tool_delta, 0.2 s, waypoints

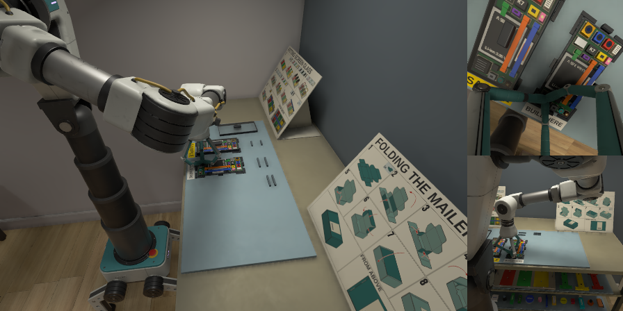R -138 638 754, 0 100 0, 12 0 -99, 0, tips 0 -2 163, 6 3 163, -6 4 163. Base. Camera 633, -2 61 79, 100 4 0

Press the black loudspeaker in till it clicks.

R500500475500500500500t500496505i500500505m500500504 B500500500
